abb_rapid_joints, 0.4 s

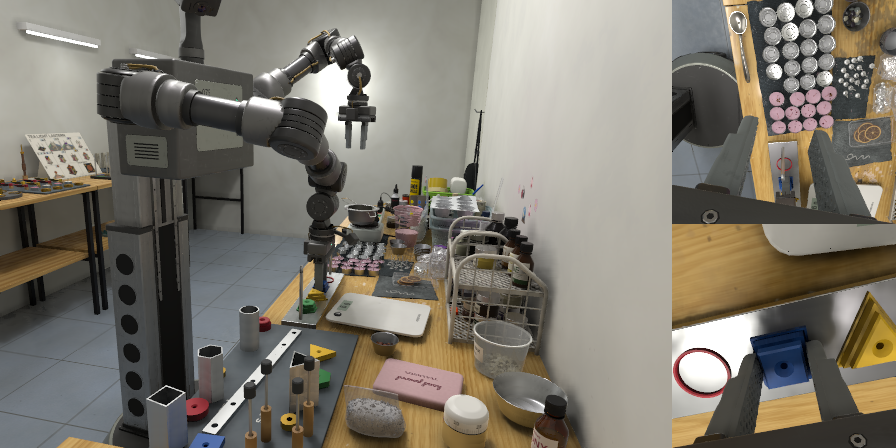R joints 84 -4 -119 93 -62 -7 0, 423 0 33, 0 0 -100, 12 -99 0, 35. L joints 146 49 -131 129 -73 29 -118, 399 351 370, 0 0 -100, 98 -18 0, 40. Torso joints 758. Base. Camera 803 -1037 461, -31 92 -24, 95 32 4
T_ROB_R: MoveAbsJ [84.2,-4.2,-118.9,93.2,-61.7,-7.2,0.4], vmax, fine, tool0;
T_ROB_R: g_MoveTo 34.5;
T_ROB_L: MoveAbsJ [145.7,49.1,-130.5,129.1,-72.8,29.2,-118.5], vmax, fine, tool0;
T_ROB_L: g_MoveTo 39.8;
Set_torso [757.6];
Set_base [0.0,0.0,0.0];

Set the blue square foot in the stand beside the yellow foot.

T_ROB_R: MoveAbsJ [84.2,-4.1,-118.9,93.4,-61.7,-7.4,0.4], vmax, fine, tool0;
T_ROB_R: g_MoveTo 52.5;
